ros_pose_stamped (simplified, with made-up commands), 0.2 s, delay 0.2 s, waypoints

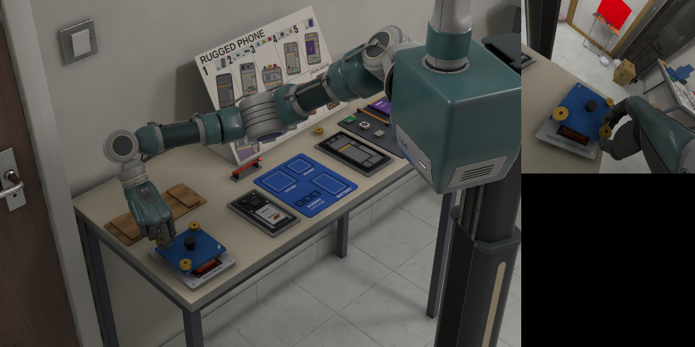R 548 -258 66, -1 0 -100, -29 96 0, 18, tips 14 29 124, 24 61 126, 6 62 125, -10 43 56, -22 42 51. Base. Camera 743 1048 1205, -25 -76 -60, -94 33 -2
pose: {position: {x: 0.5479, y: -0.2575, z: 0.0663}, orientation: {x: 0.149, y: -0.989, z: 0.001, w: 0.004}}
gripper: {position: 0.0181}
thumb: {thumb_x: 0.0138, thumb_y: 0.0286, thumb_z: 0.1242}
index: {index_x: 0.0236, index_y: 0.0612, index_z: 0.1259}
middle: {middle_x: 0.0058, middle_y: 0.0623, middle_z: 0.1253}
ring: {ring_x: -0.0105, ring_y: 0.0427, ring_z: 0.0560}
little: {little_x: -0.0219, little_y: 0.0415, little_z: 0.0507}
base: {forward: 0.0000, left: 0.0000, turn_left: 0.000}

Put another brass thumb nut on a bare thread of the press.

pose: {position: {x: 0.5472, y: -0.2574, z: 0.0579}, orientation: {x: 0.149, y: -0.989, z: 0.001, w: 0.004}}
gripper: {position: 0.0034}
thumb: {thumb_x: 0.0154, thumb_y: 0.0407, thumb_z: 0.1211}
index: {index_x: 0.0232, index_y: 0.0558, index_z: 0.1240}
middle: {middle_x: 0.0061, middle_y: 0.0575, middle_z: 0.1235}
ring: {ring_x: -0.0098, ring_y: 0.0421, ring_z: 0.0558}
little: {little_x: -0.0215, little_y: 0.0415, little_z: 0.0506}
base: {forward: -0.0001, left: -0.0001, turn_left: -0.001}
